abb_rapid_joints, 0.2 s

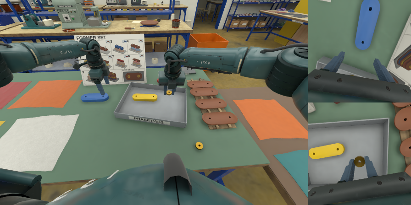R joints 97 7 -106 69 -88 72 -126, 570 -1 937, 21 2 -98, 13 -99 1, 28. L joints 99 43 -111 65 -77 79 -61, 575 345 929, 0 0 -100, 99 16 0, 82. Torso joints 387. Base. Head 8 45. Camera 110 11 1317, 70 10 -71, 14 -99 0
T_ROB_R: MoveAbsJ [97.1,7.2,-105.9,68.7,-88.0,71.7,-125.5], vmax, fine, tool0;
T_ROB_R: g_MoveTo 28.5;
T_ROB_L: MoveAbsJ [98.7,42.7,-111.5,64.6,-77.4,78.5,-61.4], vmax, fine, tool0;
T_ROB_L: g_MoveTo 82.1;
Set_torso [386.6];
Set_base [0.0,0.0,0.0];
Set_head [8.0,45.1];

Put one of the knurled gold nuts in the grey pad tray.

T_ROB_R: MoveAbsJ [94.6,2.1,-105.2,56.1,-87.2,71.8,-132.8], vmax, fine, tool0;
T_ROB_R: g_MoveTo 0.0;
T_ROB_L: MoveAbsJ [98.1,45.8,-111.1,61.4,-77.3,79.6,-66.7], vmax, fine, tool0;
Set_base [-0.1,0.1,0.0];
